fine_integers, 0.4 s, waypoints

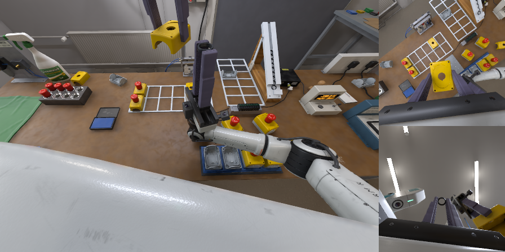R 366 37 427, 1 1 100, 87 49 -1, 25. L 482 137 410, 19 -5 -98, -25 -97 0, 62. Base. Head 13 57. Camera 138 15 544, 53 12 -84, 22 -98 0
36552,3721,42651,-126,51,-10537,2544,48201,13732,40968,30738,-3915,3104,6230,0,0,0,2183,10002

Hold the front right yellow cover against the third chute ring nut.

36545,3722,42695,-123,62,-10537,1501,37280,13135,50392,30269,-5977,2927,5229,0,5,0,2177,9995
